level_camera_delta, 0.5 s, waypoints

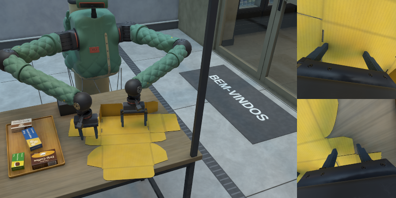R -271 1007 1220, 7 100 1, -99 7 -11, 60. L -55 1020 1348, 2 99 -14, -99 0 -11, 109. Base. Camera 1036, 1 54 84, 100 -2 0

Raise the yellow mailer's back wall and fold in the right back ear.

R510520502500500500500 L500514501501501498501 B500500500
